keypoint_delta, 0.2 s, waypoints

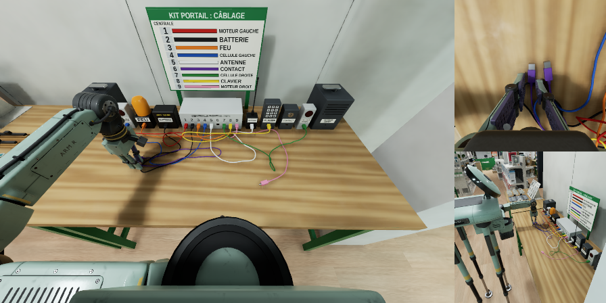R -347 473 339, -4 100 0, 10 0 99, 20. Base. Head 0 50. Camera 506, 0 77 64, 100 0 0

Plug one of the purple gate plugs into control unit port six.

R501504503500500496500500504 B500500500
